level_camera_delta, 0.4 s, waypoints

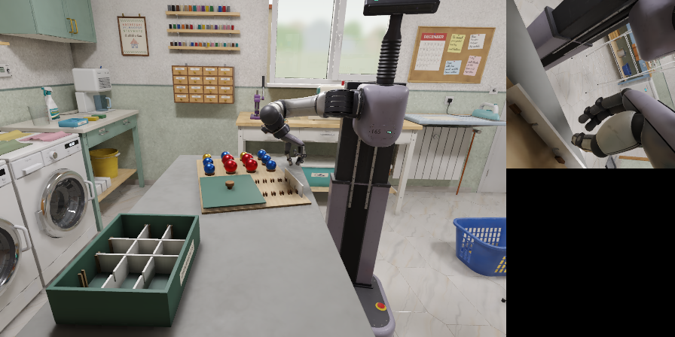R 161 328 987, 5 98 -20, 98 0 21, 13, tips 13 26 105, 20 52 105, 5 52 105, -9 34 55. Base. Camera 1315, 1 34 94, 100 -2 0

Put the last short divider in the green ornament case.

R500500497500500500501t499500500i500501500m500500500r500500500 B494499500
